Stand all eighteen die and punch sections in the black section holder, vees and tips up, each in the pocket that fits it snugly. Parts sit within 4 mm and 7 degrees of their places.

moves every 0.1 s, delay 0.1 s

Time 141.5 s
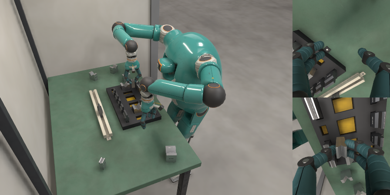C538 R480697534500600500403500476013t500484645i512515646m488515646e450639603 L502703451500600501462501407069t500543646i512458647m488458647e569632419

R535500459500494500500 L532502459500484499500
R534502460499493500500 L532504459500484499500
R534503461499493500500 L531504459500485500500
R531509465499494500500 L531507460499485500500
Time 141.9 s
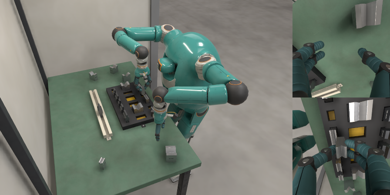C538 R495698517500600500406500466013t500484645i512515646m488515646e455640580 L517704433500600501485501401069t500543646i512458647m488458647e589629420

R526517470499495500500 L529512462499485500500
R515524483 L522517472500489500500
R504526495 L513518483500494500500
R499516500 L505511493499497500500
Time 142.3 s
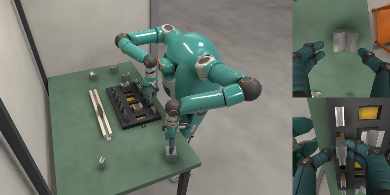C538 R503706508499600500408499462013t500484645i512515646m488515646e459644570 L527710421500600501502501400069t500543646i512458647m488458647e597627423

L502503498
R500499501
hold
R500501500 L500501500
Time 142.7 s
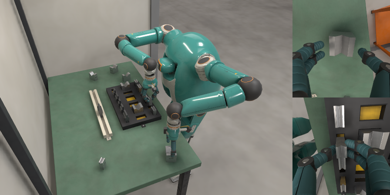C538 R503709509500600499408499462013t500484645i512515646m488515646e459646570 L527712420500600500503500400069t500543646i512458647m488458647e598628423

R501507500500501501500 L499503499t500494500i500504500m500504500
R502514501500501503500 L500506499500501500500t500498500i500502500m500502500
R501516501500500503500 L500511499t500493499i500506499m500506499
R501514500 L500514499t500501500i500499500m500500499
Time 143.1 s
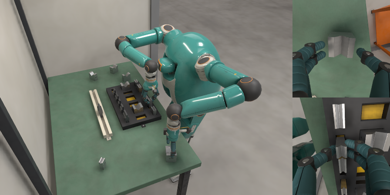C538 R503713509497600500407497463013t500484645i512515646m488515646e460648569 L527714419500600500502500400063t500540646i512460647m488460647e598628423

R500513500 L500513500t500502500i500499500m500499500
R500513500 L500509500
R500508500 L500505500
hold
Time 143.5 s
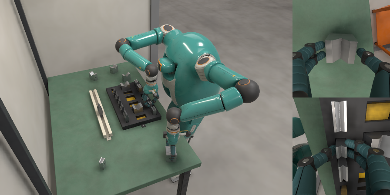C538 R503719509496600499407496462013t500485644i512515646m488515646e460652568 L527719419500600500502500400064t500541645i512460646m488460647e596630422

hold
hold
Rt500516493i500486495m500487495 L500502501t500495500i500505500m500505500
Rt500501500i500499500m500499500 L500503501
R500500500t500499500i500501500m500501500 Lt500495500i500505500m500505500
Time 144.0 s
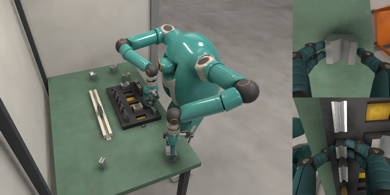C538 R503719509496600499407496462015t500484645i512516647m488516646e460652568 L527720420500600500502500400058t500538645i512463646m488463647e596630421

Rt500498500i500503500m500502500 L500501500t500495500i500505500m500505500
Rt500497500i500503500m500503500 Lt500501500i500500501m500505500
R500499500t500492500i500509500m500508500 Lt500488498i500509499m500509499
R500492500t500483500i500516500m500516500 Lt500474493i500519496m500518496
R499484501t500477500i500522500m500522500e499487501 L500498500t500464487i500527492m500526492
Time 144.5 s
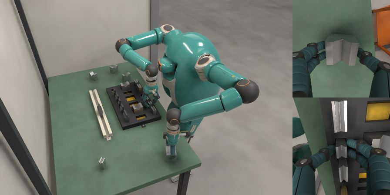C538 R503719509496600499407496462024t500479645i512520647m488520646e460652568 L527720420500600500502500400054t500537645i512465647m488465647e596630421

R496481508i500518500m500518500 L499486501m500526492
R492482517500499500500 L498472505500502500500t500465487i500528492m500528492
R488488526500498500500 L492459514499505501500
R485494531500498499500 L487452526500507500500
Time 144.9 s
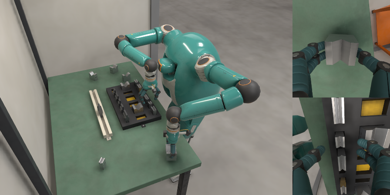C538 R501711512496600499408496462067t500457645i512541647m488541647e458646572 L527715420500600500501500400051t500534645i512466647m488466647e597629422

R484498532501498499500 L482459535500510500500
R484500532501498500500 L480470541500512500500
R484500532500498500500 L478480545500513500500
R484499532500498499500 L477485546500514500500e464502494
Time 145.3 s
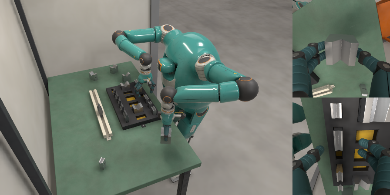C538 R493710527497600499409497459069t500456645i512543647m488542647e451645591 L519698437500600500484500401051t500534645i512466647m488466647e589628421

R484500532501497499500 L477491548500515500500e459501496
R485501532 L477494548500515500500e455503498
R485500532501498500500 L477496548501515500500e450503502
R484500531501498500500 L477497547500514500500e449504505
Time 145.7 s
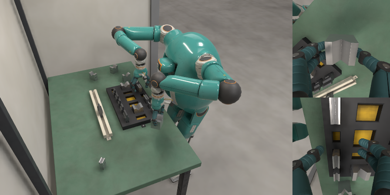C538 R486709541498600499410498456069t500456645i512543647m488542647e450644609 L508696458500600500462500407051t500534645i512466647m488466647e569629420

R484500531500498500500 L477497547500514500500e447504509
R484500532500497500500 L477496548501515500500e447503514
R485501532501497499500 L478498548501514500500e448504518
R484500532 L477496548500514501500e449502523
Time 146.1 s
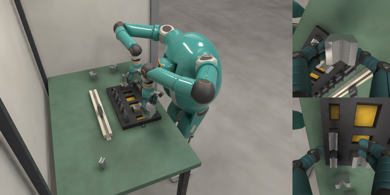C538 R479709555498600500412498452069t500456645i512543647m488542647e453643627 L498696479501600500443500418051t500534645i512466647m488466647e545632425

R485501532501498500500 L477497547500515500500e450502527
R485501532500497500500 L476497548500515500500e452501531
R485501532500498499500 L477498548500514500500e457502534
R484500532501498499500 L477499548501514501500e460502537
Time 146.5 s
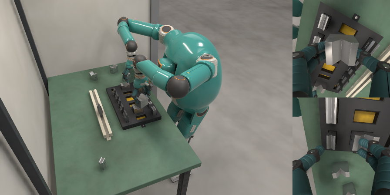C538 R472710569499600500414499449069t500456645i512543647m488542647e460640644 L487696500501600499426500433051t500534645i512466647m488466647e523633438

R484501531501498500500 L477501547501514501500e464503538
R485503531500498500500 L478505546500514500500e467506540
R484501532500498500500 L478507545500514501500e471507542
R485503531501498500500 L480514542500513501500e475510540
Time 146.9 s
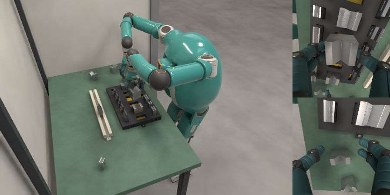C538 R464710583500600500416500446069t500456645i512543647m488542647e469637658 L476699521500600499413500451051t500534645i512466647m488466647e508636456

R489506525501498500500 L487520530500509500500e483513528
R492506517 L492519516501505500500e491512516
R496503508 L497510505501502501500e497507505
L500502500e500501501
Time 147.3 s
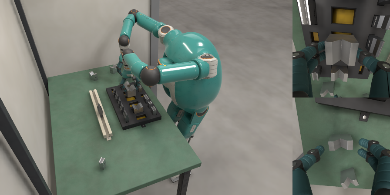C538 R459712592500600500417500444069t500456645i512543647m488542647e474636663 L471707532501600500408501461051t500534645i512466647m488466647e503640465

R500500500500500500500 Le501498500
R500500500 L500496500
R501501500t500501500 L500498500
R501503499t500506500i500496500m500496500 L500504500501501500500
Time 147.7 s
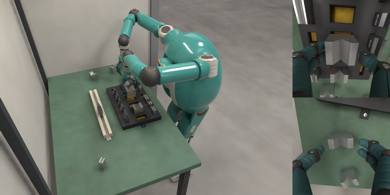C538 R459713593500600500417500444069t500456645i512543647m488542647e474636664 L471708532500600500408500462051t500534645i512466647m488466647e503641465

R501506499t500502501i500498500m500498500 L501510499502501499500
R501510499t500507500i500494500m500494500 L501512499
R501513500t500499500i500500499m500501500 L500510499
R500513500t500498500i500501500m500501500 L500511501
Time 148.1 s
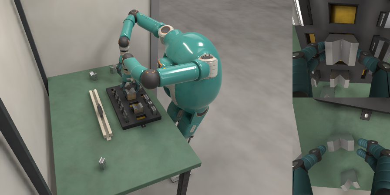C538 R459716592500600500417500444060t500462646i512539647m488539647e473638663 L471714532501600502407501462051t500534645i512466647m488466647e503645464

R500510500i500502500 L500510501
R501505500 L500505500
hold
R500500500
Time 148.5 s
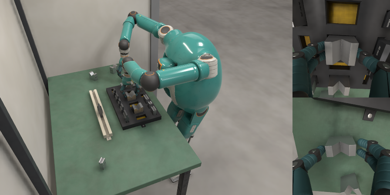C538 R459720592500600500417500444064t500459646i512540647m488540647e473639663 L471718532500600502407501462051t500534645i512466647m488466647e503647464

hold
Rt500504500i500496500m500496500 L501501500t500473492i500522495m500522495
R500501501t500505500i500495500m500495500 L501500500t500491498i500508499m500508499
R500503501t500505500i500495500m500495500 Lt500501500i500499500m500499500
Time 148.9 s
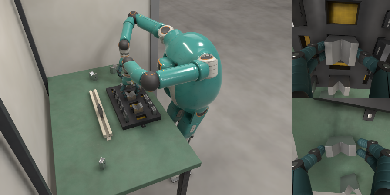C538 R459720592500600500417500444063t500459646i512540647m488540647e473639662 L471718532500600502407501462051t500534645i512466647m488466647e503647464

Rt500505500i500495500m500495500 Lt500502500i500498500m500498500
Rt500501500i500495500m500495500 L500499500t500502500i500497500m500497500
Rt500506499i500496499 Lt500503500i500496500m500496500
Rt500520495i500486497m500486497 L500498500t500507500i500493500m500493500
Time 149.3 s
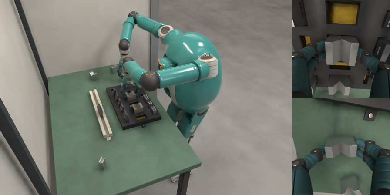C538 R459721592500600500417500444055t500463646i512535647m488535647e473639663 L471718532501600502407501462058t500538645i512463647m488463647e503647464

Rt500532489i500477494m500477494 L501489500t500506500
R500497500t500535487i500473492m500473492 L500479499
R500486499t500536487i500472492m500472492 L495471496i500499500m500499500
R500472496t500535487 L489468491
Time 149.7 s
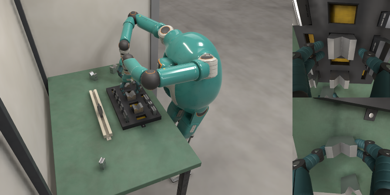C538 R459719593500600501417500444051t500466645i512534646m488534646e473639663 L470710532501600502407501462070t500544645i512457647m488457647e503643464

R501460488499502500500 L479477483499500500500
R503454479499503500500 L471489476
R504459467500504500500e481490476 L467496472
R505470457500505500500e472494464 L466498471
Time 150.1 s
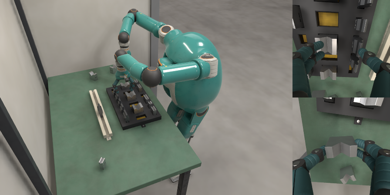C538 R460701584500600500415500448051t500466645i512534646m488534646e470633658 L459703522501600501407501463070t500544645i512457647m488457647e504640462

R505483452500505499500e469500457 L466499471
R506491450500506500500e470503452 L466499472499500501500
R506497448499506500500e473504448 L466500473
R506502448499506500500e478505448 L467501473
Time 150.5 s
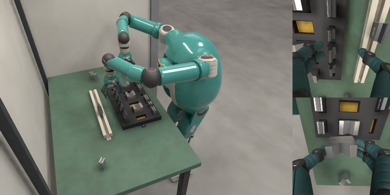C538 R463697562500600500410500456051t500466645i512534646m488534646e457634636 L444703509501600501407501462070t500544645i512457647m488457647e503641463

R505509453499506500500e483509452 L466501472
R505517463499505500500e489512461 L467502473
R503525480e493515478 L475507479499500501500
R501524494e497513493 L482506486
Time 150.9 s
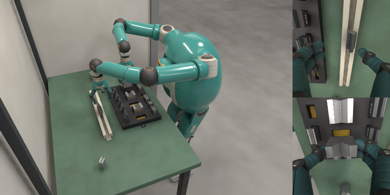C538 R466705546500600500408500462051t500466645i512534646m488534646e451640619 L430705497501600501407501462070t500544645i512457647m488457647e500644470

R500514500e500508500 L490504493
R500503501
hold
hold
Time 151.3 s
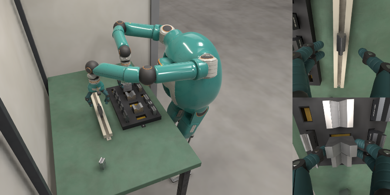C538 R466709546500600499408500462051t500466645i512534646m488534646e451642619 L428706496500600500407500463070t500544645i512457647m488457647e499645473

hold
hold
hold
L500499500
hold
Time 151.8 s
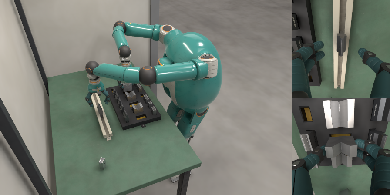C538 R466709546500600499408500462051t500466645i512534646m488534646e451642619 L428706496500600500407500462070t500544645i512457647m488457647e499645473

hold
hold
R501506501501500501500 L500505501500499500500t500491500i500508500m500508500
R501513501 L500511501t500488500i500512500m500512500
R501515501501500501500 L500518500t500488500i500512500m500512500
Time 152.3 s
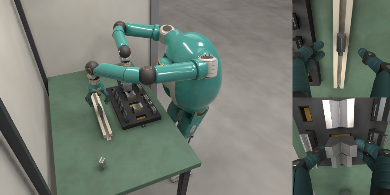C538 R466711546500600500408500462051t500466645i512534646m488534646e451644619 L428707496500600500408500462062t500540645i512461647m488461647e499646473

R500512500 L499520499t500488500i500512500m500512500
R500512500 L500519499t500497499i500503499m500503499
R500512500 L500515500t500486496i500511497m500511497
R500507500 L500509501t500498500i500502500m500502500
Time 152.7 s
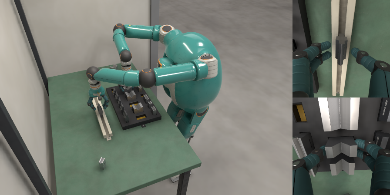C538 R466717546499600501408499462051t500466645i512534646m488534646e451647618 L428715496500600500408500462039t500528645i512472647m488472647e499649474

Lt500489497i500509498m500509498
Lt500502502i500500501m500500501
Lt500493499i500506499m500506499
Lt500505502i500498501m500498501
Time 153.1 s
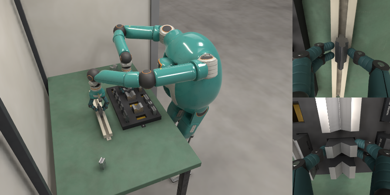C538 R466719546499600501408499462051t500466645i512534646m488534646e451648618 L428717496500600500408500462024t500520643i512479645m488479645e499651474

Lt500504501i500498501m500498501
Lt500505502
L501499499t500502501
hold
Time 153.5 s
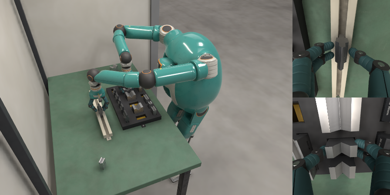C538 R466719546499600501408499462051t500466645i512534646m488534646e451648618 L428717496500600500408500462030t500525645i512477646m488477646e499651473

L500500500
hold
hold
R500501500t500518496i500485497m500485497 L500501500t500495500i500504500m500504500
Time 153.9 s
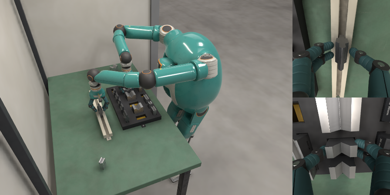C538 R466719546499600501408499462051t500466645i512534646m488534646e451648618 L428717496500600500408500462031t500525646i512477646m488477646e499651473

R500500500t500500501i500499500m500499500 L500502500
Rt500499500i500501500m500501500 L499502500t500495500i500505500m500504500
Rt500498500i500502500m500502500 Lt500495500i500504500m500504500
Rt500497499i500503500m500503500 Lt500495500i500501500m500501500
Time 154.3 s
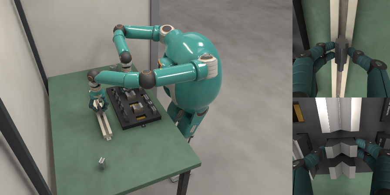C538 R466719546499600501408499462055t500464645i512536647m488536647e451648618 L428718496500600500408500462022t500520646i512481647m488481646e499651474

R500498500t500493500i500507500m500507500 Lt500494498i500505499m500505499
R500487500t500493500 L500500500t500482491i500515494m500514494
R498475503500501500500i500504500m500504500 L500498500t500471484i500524490m500523490
R488471514500506500500t500498500 L500486500t500469482i500525488m500525488
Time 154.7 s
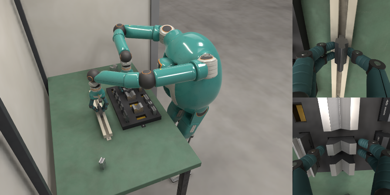C538 R465713546499600501407499462069t500456645i512543647m488543647e451645619 L428718496500600500408500462018t500517645i512482646m488482646e499651474

R477473527500511500500 L500470501i500526489m500526489
R470480535500513500500e512484538 L501456502i500526488
R467489539500514499500e514488538 L501448505
R466494539500515499500 L503448513
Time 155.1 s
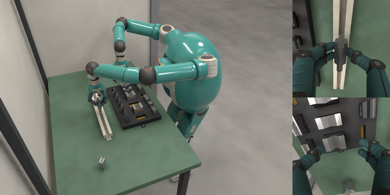C538 R453704560499600500402500481069t500456645i512543647m488543647e456638635 L428701497500600500408500462017t500517645i512482646m488482646e499642473

R465497539500516500500 L506455524
R465499540500516500500 L508465536
R465499540500515500500 L510475545
R465500540500515500500 L512485549500500500500
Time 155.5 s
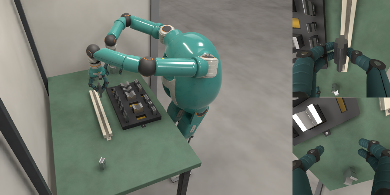C538 R439704575500600500400500502069t500456645i512543647m488543647e460637645 L430686509500600500408500462017t500517644i512482646m488482646e499635477

R465500539500516500500 L512492551
R465500539501516500500 L512498551
R465500540501515501500e508496510 L512502551
R466500540500515501500 L512508550501500500500
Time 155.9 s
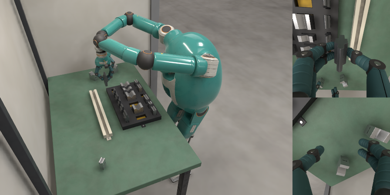C538 R423703592501600500403501525069t500456645i512543647m488543647e465637653 L435684531500600500408500462017t500517644i512482646m488482646e497632488

R465499539500515501500 L511515548
R465500539500515500500 L508528537
R466501538500515500500 L505538524
R472500532500513500500 L503538511
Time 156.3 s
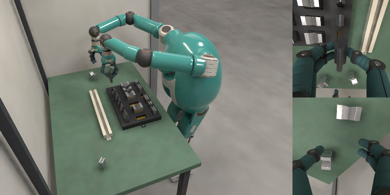C538 R405704612501600500413501550069t500456645i512543647m488543647e466638654 L439696551500600500408500462017t500517644i512482646m488482646e496638501

R480500523500509501500 L501530503
R490500512501505501500 L500515499
L501503500
R500499500
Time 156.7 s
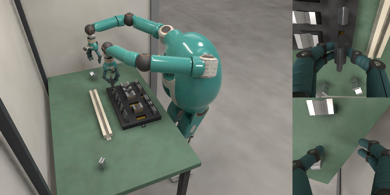C538 R399704618501600500418501557069t500456645i512543647m488543647e465639653 L440705552500600500408500462017t500517644i512482646m488482646e495643501

hold
L499501499t500471484m500526488
L499509499500500498500
L500517499501500496500
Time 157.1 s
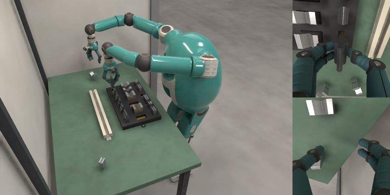C538 R399703618500600500418500557069t500456645i512543647m488543647e465639653 L440706551501600501408501462017t500517645i512482646m488482646e495644502

L500517500
L499513500
L500511500
L501511500
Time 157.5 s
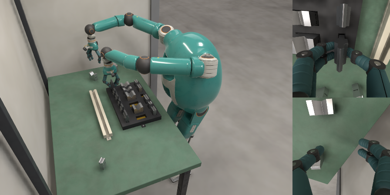C538 R399703618500600500418500557069t500456645i512543647m488543647e465639653 L440714551504600501408504462017t500517645i512482646m488482646e495648503

L500511501
L500511501
L500507500
hold
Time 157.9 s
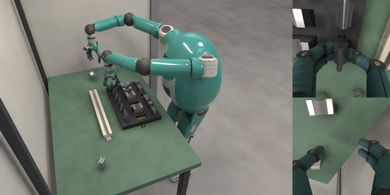C538 R399703618500600500418500557069t500456645i512543647m488543647e465639653 L440718552504600502408504462017t500517644i512482646m488482646e495651504

hold
Lt500478489i500520491m500520491
Lt500492497i500507498m500507498
Lt500501500i500499500m500499500
Lt500502500i500498500m500498500
Lt500503500i500497500m500497500
